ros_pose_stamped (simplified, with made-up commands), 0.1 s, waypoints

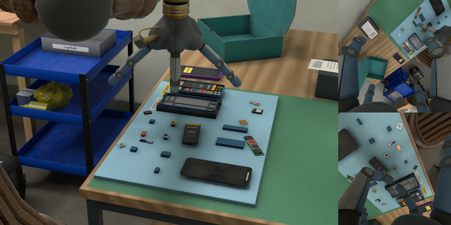R 577 29 113, 0 0 -100, -21 98 0, 17, tips 0 -18 163, 146 0 157, 0 18 163, -146 0 157. L 739 284 449, 0 0 -100, 0 -100 0, 195, tips 0 110 179, 110 0 179, 0 -110 179, -110 0 179. Camera 794 -1040 629, -19 86 -47, 98 22 1
right_pose: {position: {x: 0.5765, y: 0.0295, z: 0.1129}, orientation: {x: -0.104, y: 0.995, z: -0.001, w: 0.001}}
right_gripper: {position: 0.0168}
right_thumb: {thumb_x: 0.0000, thumb_y: -0.0181, thumb_z: 0.1632}
right_index: {index_x: 0.1463, index_y: 0.0000, index_z: 0.1571}
right_middle: {middle_x: 0.0000, middle_y: 0.0183, middle_z: 0.1626}
right_ring: {ring_x: -0.1463, ring_y: 0.0000, ring_z: 0.1571}
left_pose: {position: {x: 0.7385, y: 0.2842, z: 0.4489}, orientation: {x: -1.000, y: 0.000, z: 0.001, w: 0.001}}
left_gripper: {position: 0.1954}
left_thumb: {thumb_x: 0.0000, thumb_y: 0.1097, thumb_z: 0.1789}
left_index: {index_x: 0.1097, index_y: 0.0000, index_z: 0.1788}
left_middle: {middle_x: 0.0000, middle_y: -0.1098, middle_z: 0.1788}
left_ring: {ring_x: -0.1098, ring_y: 0.0000, ring_z: 0.1788}

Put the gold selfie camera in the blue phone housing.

right_pose: {position: {x: 0.5754, y: 0.0291, z: 0.0841}, orientation: {x: -0.039, y: 0.999, z: -0.001, w: 0.000}}
right_thumb: {thumb_x: 0.0000, thumb_y: -0.0180, thumb_z: 0.1633}
right_index: {index_x: 0.1458, index_y: 0.0000, index_z: 0.1577}
right_middle: {middle_x: 0.0000, middle_y: 0.0181, middle_z: 0.1621}
right_ring: {ring_x: -0.1458, ring_y: 0.0000, ring_z: 0.1577}
left_pose: {position: {x: 0.7394, y: 0.2832, z: 0.4479}, orientation: {x: -1.000, y: 0.000, z: 0.001, w: 0.000}}
